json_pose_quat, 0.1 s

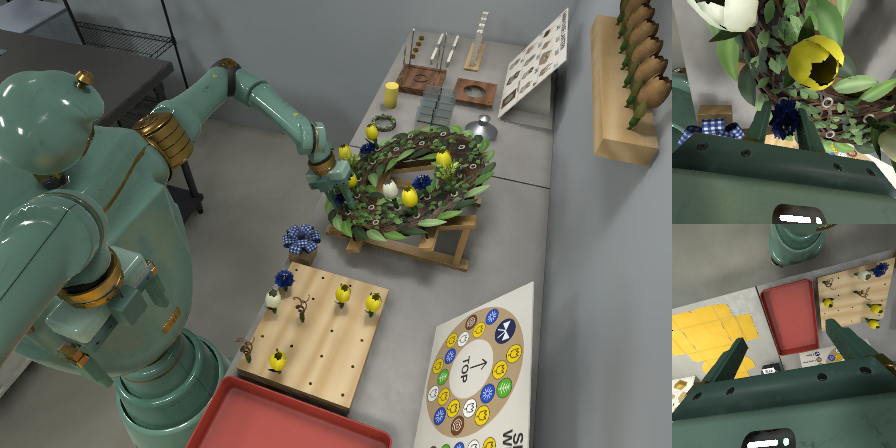R 306 -165 432, 0 0 -100, 0 100 0, 110. L 381 454 112, 41 -2 -91, 91 1 41, 34. Base. Camera 662 -338 971, -24 62 -75, 94 35 -1
{"right": {"position": [0.306, -0.165, 0.432], "rotation": [0.000, 0.000, 1.000, 0.000], "gripper": 0.110}, "left": {"position": [0.381, 0.454, 0.112], "rotation": [0.157, 0.690, 0.693, 0.142], "gripper": 0.034}, "base": [0.000, 0.000, 0.000]}

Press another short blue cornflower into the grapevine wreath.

{"right": {"position": [0.307, -0.164, 0.432]}, "left": {"position": [0.384, 0.454, 0.106], "rotation": [0.157, 0.690, 0.693, 0.141], "gripper": 0.032}}
